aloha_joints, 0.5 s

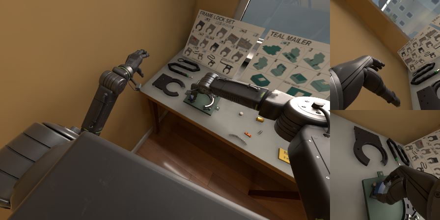R joints 80 8 -106 70 61 -45 49, 584 59 819, -7 -4 -100, 87 49 -9, 16, tips 13 19 105, 13 58 105, 5 38 53, -9 36 47, -18 35 43. L joints -4 29 12 131 19 -47 15, 520 312 997, 70 0 -71, -71 -1 -70, 81, tips 13 10 103, 18 -89 104, 3 -90 105, -11 -90 102, -24 -88 86. Torso joints 707. Base. Camera 117 30 1363, 49 22 -84, 40 -91 0
[-0.065, 0.501, 0.202, 2.290, 0.324, -0.816, 0.264, 1.00, 0.013, 0.010, 0.103, 0.018, -0.089, 0.104, 0.003, -0.090, 0.105, -0.011, -0.090, 0.102, -0.024, -0.088, 0.086, 1.397, 0.144, -1.858, 1.227, 1.068, -0.791, 0.848, 0.20, 0.013, 0.019, 0.105, 0.013, 0.058, 0.105, 0.005, 0.038, 0.053, -0.009, 0.036, 0.047, -0.018, 0.035, 0.043, 0.707, 0.000, 0.000, 0.000]

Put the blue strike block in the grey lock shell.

[-0.068, 0.500, 0.201, 2.288, 0.323, -0.812, 0.263, 1.00, 0.013, 0.010, 0.103, 0.018, -0.089, 0.104, 0.003, -0.090, 0.105, -0.011, -0.090, 0.102, -0.024, -0.088, 0.086, 1.392, 0.194, -1.884, 1.320, 0.895, -0.744, 1.011, 0.02, 0.015, 0.034, 0.101, 0.014, 0.044, 0.101, 0.005, 0.038, 0.053, -0.009, 0.036, 0.047, -0.018, 0.034, 0.044, 0.708, 0.000, 0.000, 0.000]
